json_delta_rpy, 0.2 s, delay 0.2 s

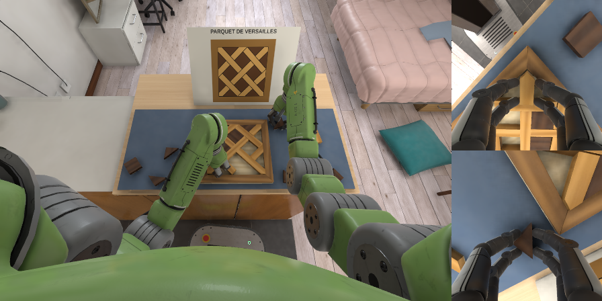R 587 -172 32, 0 0 -100, 47 88 0, 17, tips 18 -16 147, 18 16 147, -18 17 147, -18 -17 147. L 363 73 55, 0 0 -100, 63 77 0, 24, tips 18 20 147, 18 -20 147, -18 -20 147, -18 20 147. Base. Head 5 64. Camera 95 6 755, 43 4 -90, 9 -100 0

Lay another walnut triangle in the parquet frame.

{"right": {"position": {"x": -0.2, "y": 0.7, "z": 7.6}, "grip": 0.00, "thumb": {"thumb_x": 0.1, "thumb_y": 7.5, "thumb_z": -2.7}, "index": {"index_x": 0.0, "index_y": -9.6, "index_z": -4.5}, "middle": {"middle_x": 0.0, "middle_y": -10.5, "middle_z": -3.7}, "ring": {"ring_x": 0.0, "ring_y": 9.8, "ring_z": -3.6}}, "left": {"position": {"x": 21.3, "y": 23.8, "z": 5.6}, "rotation": {"roll": 0.0, "pitch": 0.0, "yaw": -0.5}, "grip": 0.44, "thumb": {"thumb_x": 0.0, "thumb_y": 10.2, "thumb_z": 0.1}, "index": {"index_x": 0.0, "index_y": -10.3, "index_z": 0.0}, "middle": {"middle_x": 0.0, "middle_y": -11.1, "middle_z": 0.1}, "ring": {"ring_x": 0.0, "ring_y": 9.9, "ring_z": 0.1}}}
